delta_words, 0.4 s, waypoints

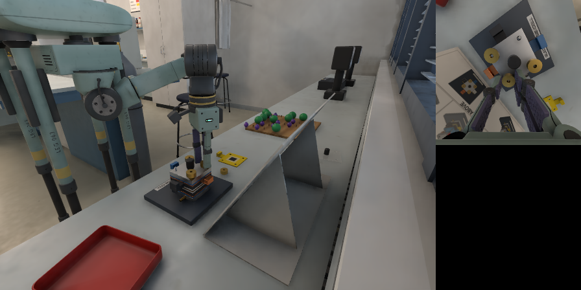R -38 273 508, 0 100 0, -39 0 92, 24. Base. Camera 386, 0 42 91, 100 1 0

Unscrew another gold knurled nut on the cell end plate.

R right 0 cw 32 open 15 B500500500
